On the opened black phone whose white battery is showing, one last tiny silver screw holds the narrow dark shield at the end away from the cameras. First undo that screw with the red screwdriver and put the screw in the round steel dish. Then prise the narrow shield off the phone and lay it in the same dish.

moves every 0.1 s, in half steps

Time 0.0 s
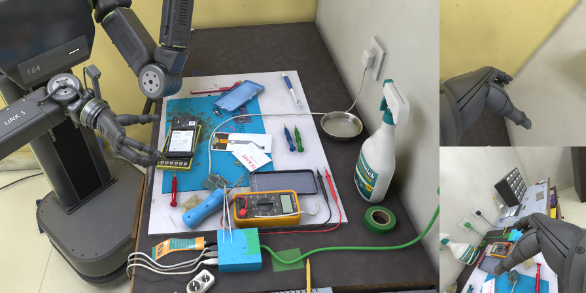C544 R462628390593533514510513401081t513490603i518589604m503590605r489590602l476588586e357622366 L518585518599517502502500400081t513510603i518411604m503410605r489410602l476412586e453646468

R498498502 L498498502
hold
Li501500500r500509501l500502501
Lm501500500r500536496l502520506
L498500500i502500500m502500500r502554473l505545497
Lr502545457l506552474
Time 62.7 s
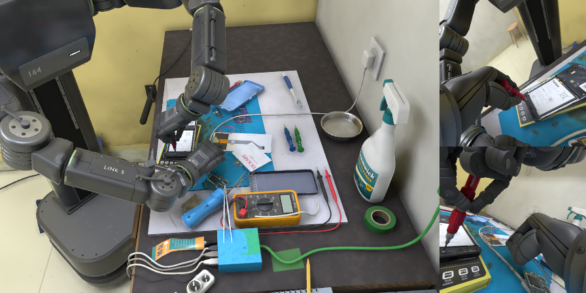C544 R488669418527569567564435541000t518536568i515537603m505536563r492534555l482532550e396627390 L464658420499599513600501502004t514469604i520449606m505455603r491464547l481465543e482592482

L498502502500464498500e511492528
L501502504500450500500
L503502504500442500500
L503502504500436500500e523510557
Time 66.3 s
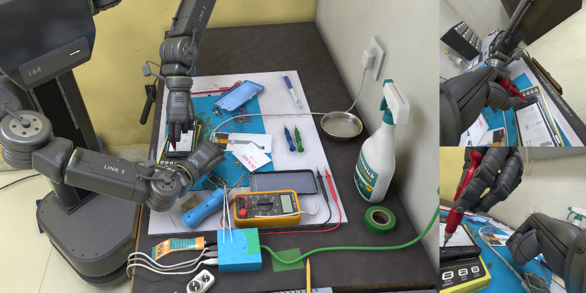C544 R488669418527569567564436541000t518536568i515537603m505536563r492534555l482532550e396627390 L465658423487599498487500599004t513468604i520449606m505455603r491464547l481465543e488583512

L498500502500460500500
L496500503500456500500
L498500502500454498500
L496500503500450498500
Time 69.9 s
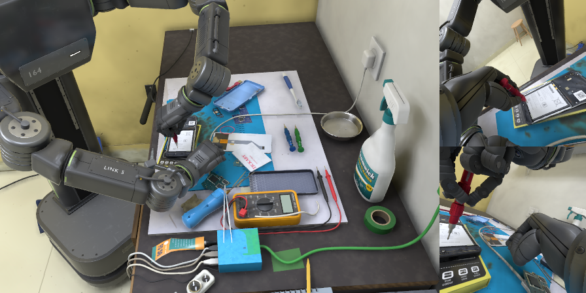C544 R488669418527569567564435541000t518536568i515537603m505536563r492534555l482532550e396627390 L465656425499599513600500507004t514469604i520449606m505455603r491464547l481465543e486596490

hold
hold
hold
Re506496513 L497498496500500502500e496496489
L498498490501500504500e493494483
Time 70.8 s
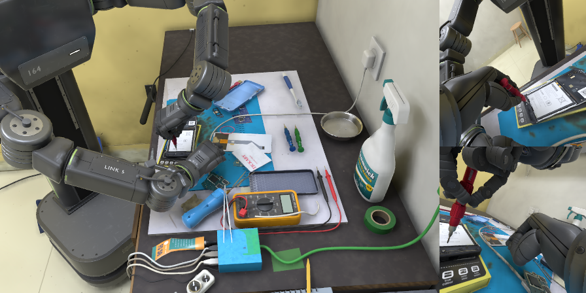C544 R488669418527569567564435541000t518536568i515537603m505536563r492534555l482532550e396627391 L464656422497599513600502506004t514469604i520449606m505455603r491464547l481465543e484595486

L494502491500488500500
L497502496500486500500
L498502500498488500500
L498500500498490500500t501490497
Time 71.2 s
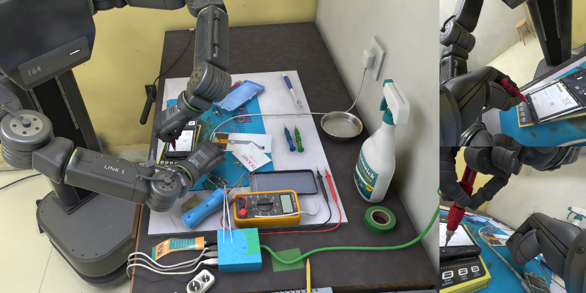C544 R488669418527569567564436541000t518536568i515537603m505536563r492534555l482532550e396627391 L464657420496599513599502513004t514469604i520449606m505455603r491464547l481465543e484595486

hold
hold
hold
L498500502
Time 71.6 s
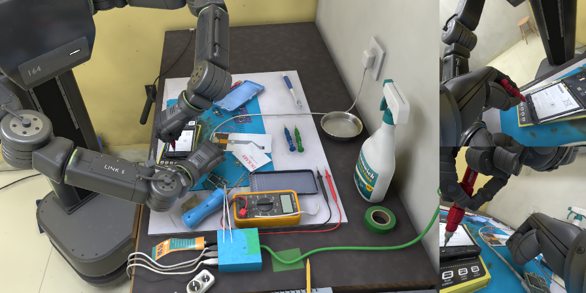C544 R488669418527569567564436541000t518536568i515537603m505536563r492534555l482532550e396627391 L464657420495599512599503516004t513469604i520450606m505455603r491464547l481465543e485595487

hold
L498502502
L498502500
L498504500
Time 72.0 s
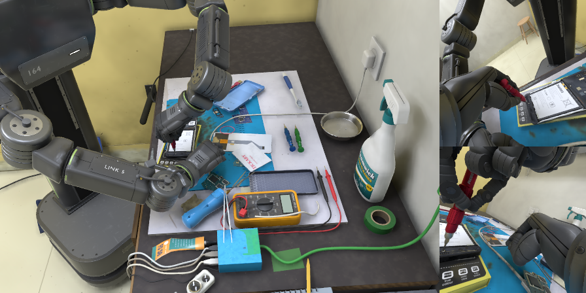C544 R488669418527569567564436541000t518536568i515537603m505536563r492534555l482532550e396627391 L464657420495599512599503516004t513469604i520450606m505455603r491464547l481465543e485596487

Lt504490497
hold
hold
L498500502
hold
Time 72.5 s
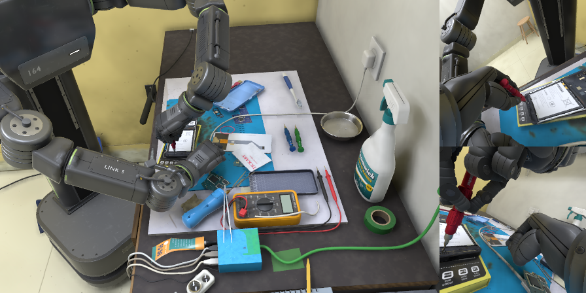C544 R488669418527569567564436541000t518536568i515537603m505536563r492534555l482532550e396627391 L464658420495599512599503516004t513469604i520450606m505455603r491464547l481465543e485596487

hold
L498500502
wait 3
L498502500
hold
L498504498
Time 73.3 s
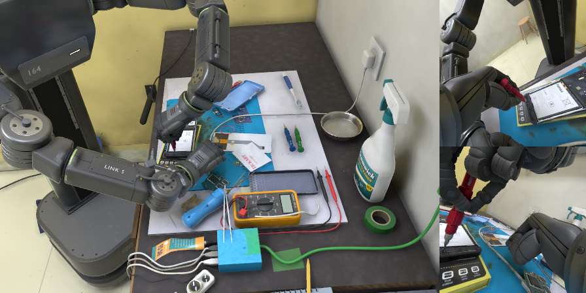C544 R488669418527569567564436541000t518536568i515537603m505536563r492534555l482532550e396627391 L464658421495599512599503516004t513469604i520450606m505455603r491464547l481465543e485596487

hold
L498506500
hold
hold
hold
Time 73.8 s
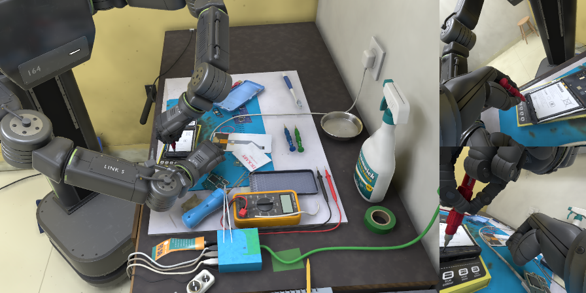C544 R488669418527569567564435541000t518536568i515537603m505536563r492534555l482532550e396627391 L464658420495599512599503516004t513469604i520450606m505455603r491464547l481465543e485596487

L498502500t504487495i498512495m500501499
Lt504482493i498515494m500503499
L498500500t504481492m500504498
Li497516494
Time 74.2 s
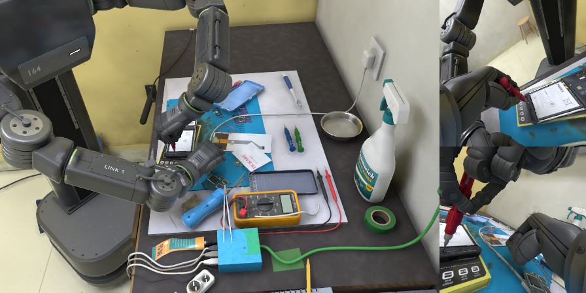C544 R488669418527569567564436541000t518536568i515537603m505536563r492534555l482532550e396627391 L464658420495599512599503516000t512467603i522450606m505458601r491464547l481465543e485596487

Li496517493
L498498502t506483493
L498494502
L498490502
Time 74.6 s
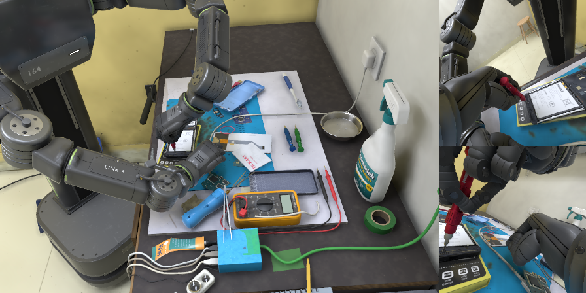C544 R488669418526569567564436541000t518536568i515537603m505536563r492534555l482532550e396627391 L464658420495599512599503516000t512466603i524450606m505458601r491464547l481465543e485596487

L496488503t507484493i493517492
L497488505500502500500
L498490511500506500500
L499494514500510500500
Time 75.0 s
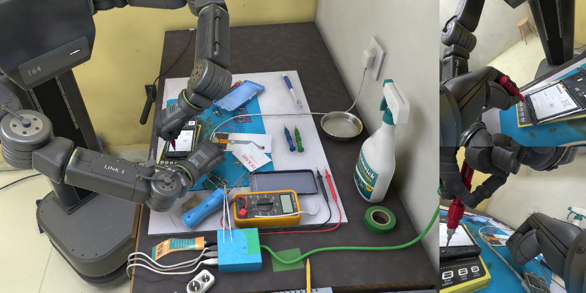C544 R488669418527569567564435541000t518536568i515537603m505536563r492534555l482532550e396627391 L464656421495599512599503514001t512467603i519448606m505458601r491464547l481465543e485596488

L499496518500514500500e500496500
L499498518500514500500e500496498
L499498516502512500500e498492498
L498500513e499500496
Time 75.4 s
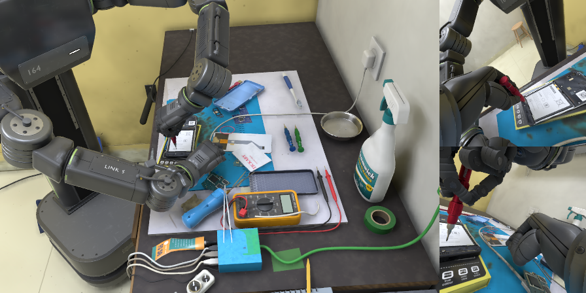C544 R488669418526569567564436541000t518536568i515537603m505536563r492534555l482532550e396627391 L464656424496599513600503507001t513467603i519448606m505459601r491464547l481465543e485595488

Le499502496
L497498505500502500500
hold
hold
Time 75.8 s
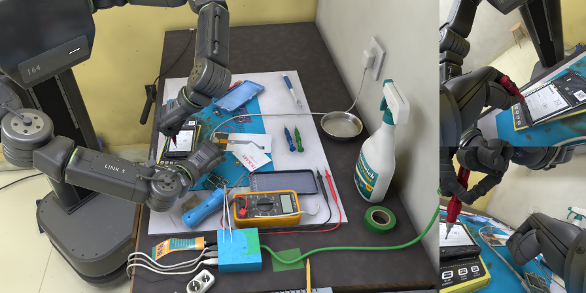C544 R488669418527569567564436541000t518536568i515537603m505536563r492534555l482532550e396626391 L464656425497599513600503506001t513467603i519448606m505459601r491464547l481465543e485594488

hold
L498500502502498500500
L499500504502496502500
L501500506505496503500
L501500506505494503500
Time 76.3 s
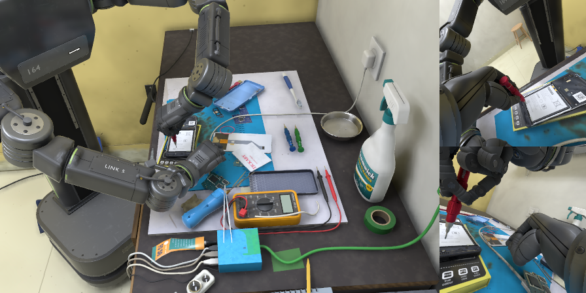C544 R488669418527569567564436541000t518536568i515537603m505536563r492534555l482532550e396626391 L464656425495599514600504507001t513467603i519448606m505459601r491464547l481465543e486595489

hold
L498500502
hold
hold
L497500496
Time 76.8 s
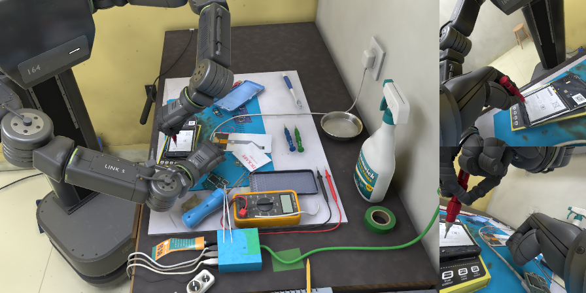C544 R488669418527569567564436541000t518536568i515537603m505536563r492534555l482532550e396626391 L464657426494599516599504509001t513467603i519448606m505459601r491464547l481465543e486595489

L496500491
L497500482
L496500478500498500500e489500476
L496500478500494500500
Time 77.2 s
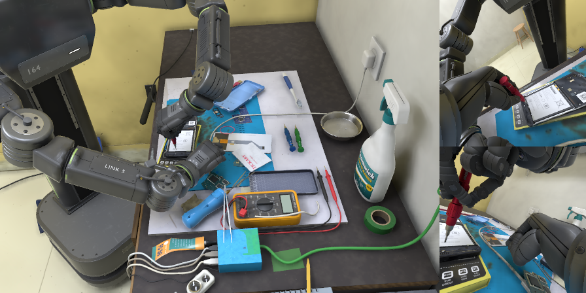C544 R488669418526569567564436541000t518536568i515537603m505536563r492534555l482532550e396626391 L464657423494599516599504509001t513467603i519448606m505459601r491464547l481465543e485596487

L497500482500492500500
L496500491500488500500
L497502496500488500500
L498502500500488500500
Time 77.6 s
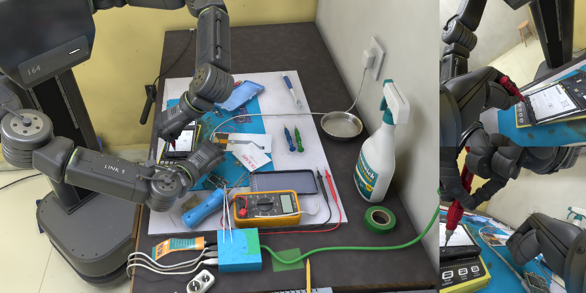C544 R488669418527569567564435541000t518536568i515537603m505536563r492534555l482532550e396626391 L464657421493599516599504515001t513467603i519448606m505459601r491464547l481465543e484595486

L498502500500490500500
hold
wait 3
L498500502
L498502502
